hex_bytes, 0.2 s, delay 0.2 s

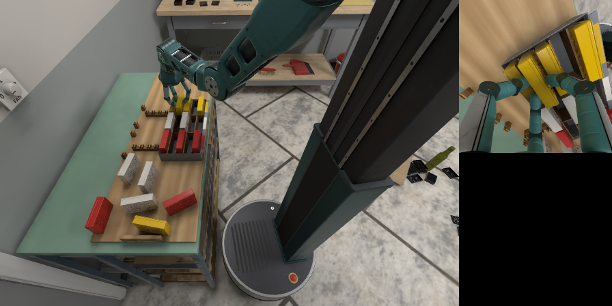R -226 562 734, 3 100 -3, 50 -3 -87, 29, tips 0 -20 152, 24 14 153, -18 10 152. Base. Camera 1505, -1 78 62, 100 1 0

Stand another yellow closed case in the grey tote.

7F283C76A7FF8017F2B3080078F80185182D7FB7A782D800800800800
